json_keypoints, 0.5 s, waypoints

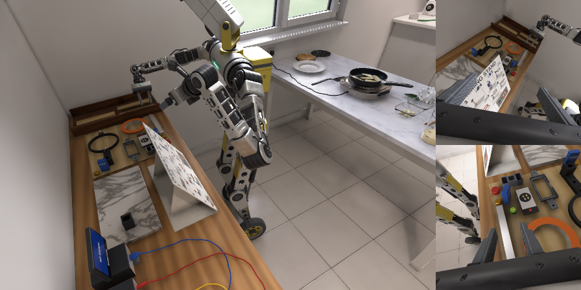R 477 -322 162, -9 72 -69, 99 17 5, 42. L 325 237 446, 40 -70 -59, -84 -54 8, 110. Base. Camera 361 1011 849, -17 -75 -64, -96 26 -5
{"right": {"points": [487.1, -408.8, 244.1, 446.3, -327.4, 160.1, 507.1, -317.2, 163.1]}, "left": {"points": [277.5, 320.8, 517.6, 271.1, 201.7, 451.3, 379.8, 272.2, 441.5]}, "base": [0.0, 0.0, 0.000]}

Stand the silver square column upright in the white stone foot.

{"right": {"points": [474.0, -395.6, 143.5, 423.5, -320.4, 59.0, 483.4, -305.6, 58.9]}, "base": [-0.1, 0.0, 0.000]}
